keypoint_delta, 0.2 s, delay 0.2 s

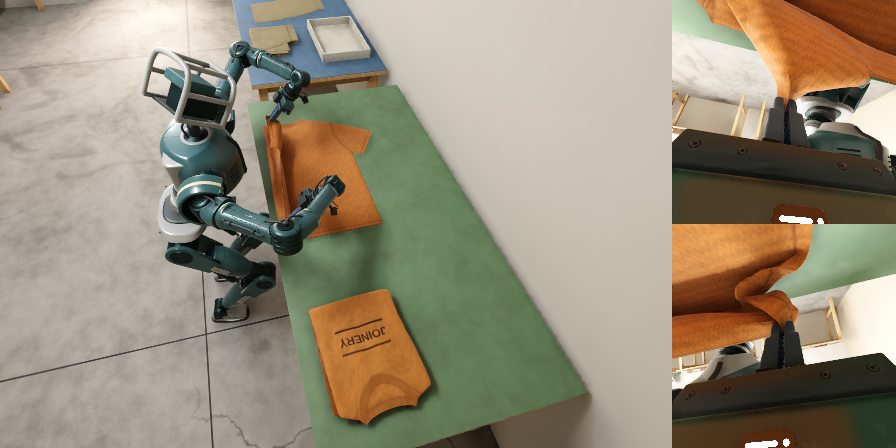R -124 1069 823, -72 66 -20, 26 0 -97, 4. L -232 985 1290, -59 80 -14, 24 1 -97, 4. Base. Camera 1943, 3 80 60, 100 -3 0

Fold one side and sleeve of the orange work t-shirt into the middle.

R508510501494491495492492504 L507513502490493503493493494 B500500500
